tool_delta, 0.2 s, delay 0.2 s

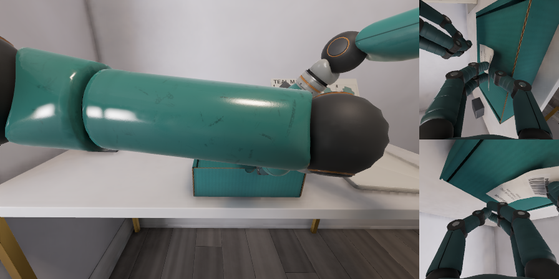R 144 137 448, -49 78 38, -62 0 -79, 0, tips 0 -4 144, 12 4 146, -12 4 146. L 109 158 347, 0 47 88, 0 88 -47, 0, tips 0 6 145, 12 -7 146, -12 -7 146. Base. Head 0 20. Camera 265, 0 34 94, 100 0 0

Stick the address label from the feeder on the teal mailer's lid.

R510518541t500500500i500500500m500500500 L500500500t500493497i500507497m500505497 E499500
